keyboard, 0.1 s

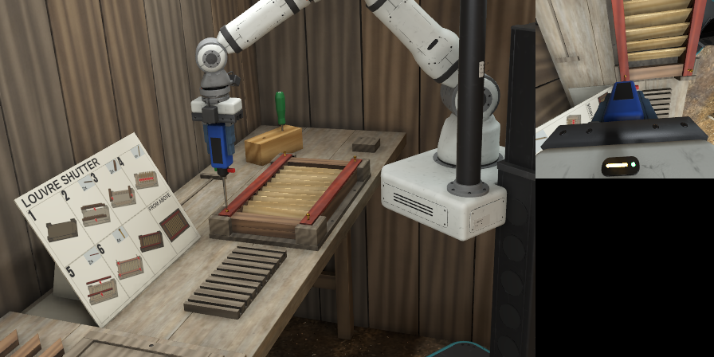R -151 549 1623, 0 100 1, 92 0 -39, 42. Base. Camera 769, -3 36 93, 100 7 0

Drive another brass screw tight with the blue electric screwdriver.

> d5 r11 s2 x12
